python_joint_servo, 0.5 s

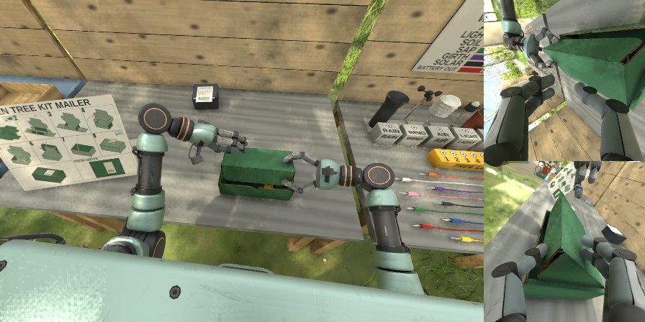R joints -1 18 107 88 -81 -11, 447 -96 139, 16 94 -30, 88 0 47, 50, tips 0 -34 145, 12 32 146, -12 33 147. L joints 13 5 118 62 -103 -67, 465 62 209, 15 -82 -55, 21 57 -79, 29, tips 0 24 145, 12 -23 146, -12 -23 147. Torso joints 711. Base. Head 7 56. Camera 124 9 660, 55 7 -83, 12 -99 0
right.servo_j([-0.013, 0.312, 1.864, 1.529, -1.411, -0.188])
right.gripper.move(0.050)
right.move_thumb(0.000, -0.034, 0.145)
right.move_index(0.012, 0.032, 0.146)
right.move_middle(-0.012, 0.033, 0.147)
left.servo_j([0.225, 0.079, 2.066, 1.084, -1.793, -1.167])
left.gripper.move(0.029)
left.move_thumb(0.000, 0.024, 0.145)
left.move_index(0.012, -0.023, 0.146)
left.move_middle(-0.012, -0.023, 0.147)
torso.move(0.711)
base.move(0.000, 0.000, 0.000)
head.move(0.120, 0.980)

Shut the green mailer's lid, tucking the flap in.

right.servo_j([-0.093, 0.303, 1.835, 1.553, -1.325, -0.484])
right.gripper.move(0.034)
right.move_thumb(0.000, -0.030, 0.145)
right.move_middle(-0.012, 0.026, 0.146)
left.servo_j([0.085, -0.060, 2.085, 0.930, -1.785, -1.307])
left.move_thumb(0.000, 0.023, 0.145)
left.move_index(0.012, -0.022, 0.146)
left.move_middle(-0.012, -0.022, 0.147)
head.move(0.118, 0.980)
